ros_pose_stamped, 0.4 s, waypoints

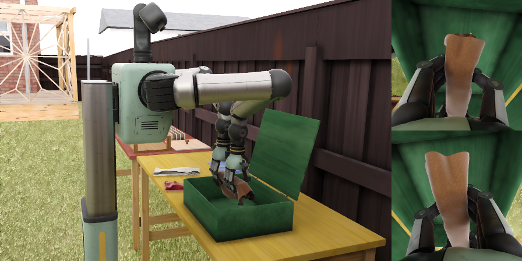R 415 -66 146, 1 0 -100, -100 1 -1, 8, tips 0 -18 145, 23 5 147, 0 7 147, -23 9 147. L 412 73 147, -1 1 -100, 100 -1 -1, 21, tips 0 24 145, 23 -8 145, 0 -14 147, -23 -14 146. Base. Camera -211 -1326 634, 33 93 -18, 94 -33 1
right_pose: {position: {x: 0.4151, y: -0.0656, z: 0.1464}, orientation: {x: -0.703, y: 0.711, z: -0.004, w: 0.001}}
right_gripper: {position: 0.0081}
right_thumb: {thumb_x: 0.0000, thumb_y: -0.0184, thumb_z: 0.1454}
right_index: {index_x: 0.0230, index_y: 0.0046, index_z: 0.1465}
right_middle: {middle_x: 0.0000, middle_y: 0.0074, middle_z: 0.1471}
right_ring: {ring_x: -0.0230, ring_y: 0.0086, ring_z: 0.1468}
left_pose: {position: {x: 0.4123, y: 0.0735, z: 0.1466}, orientation: {x: -0.709, y: -0.705, z: 0.000, w: 0.006}}
left_gripper: {position: 0.0211}
left_thumb: {thumb_x: 0.0000, thumb_y: 0.0244, thumb_z: 0.1445}
left_index: {index_x: 0.0230, index_y: -0.0075, index_z: 0.1450}
left_middle: {middle_x: 0.0000, middle_y: -0.0144, middle_z: 0.1469}
left_ring: {ring_x: -0.0230, ring_y: -0.0136, ring_z: 0.1464}
base: {forward: 0.0000, left: 0.0000, turn_left: 0.000}

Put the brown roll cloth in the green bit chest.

right_pose: {position: {x: 0.4050, y: -0.0657, z: 0.0678}, orientation: {x: -0.703, y: 0.712, z: -0.004, w: 0.002}}
right_gripper: {position: 0.0000}
right_thumb: {thumb_x: 0.0000, thumb_y: -0.0156, thumb_z: 0.1441}
right_index: {index_x: 0.0230, index_y: 0.0037, index_z: 0.1461}
right_middle: {middle_x: 0.0000, middle_y: 0.0052, middle_z: 0.1464}
right_ring: {ring_x: -0.0230, ring_y: 0.0073, ring_z: 0.1463}
left_pose: {position: {x: 0.4024, y: 0.0733, z: 0.0693}, orientation: {x: -0.708, y: -0.706, z: -0.001, w: 0.005}}
left_gripper: {position: 0.0064}
left_thumb: {thumb_x: 0.0000, thumb_y: 0.0095, thumb_z: 0.1396}
left_index: {index_x: 0.0230, index_y: -0.0043, index_z: 0.1437}
left_middle: {middle_x: 0.0000, middle_y: -0.0049, middle_z: 0.1435}
left_ring: {ring_x: -0.0230, ring_y: -0.0053, ring_z: 0.1434}
base: {forward: 0.0000, left: -0.0002, turn_left: 0.000}
